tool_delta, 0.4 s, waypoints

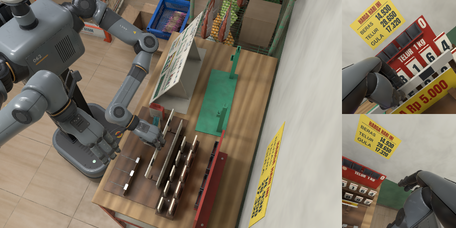R -219 800 346, 0 100 0, 79 0 -61, 96, tips 17 -13 122, 29 106 123, 6 107 125, -18 107 121. L -77 1173 482, 35 93 -13, -85 38 37, 0, tips 16 -38 123, 24 -54 125, 6 -53 124, -13 -42 57. Camera 1323, -2 88 47, 100 2 0

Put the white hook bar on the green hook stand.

R500500500 L500492480500500500500t505467483i498519491m500514491r500500500
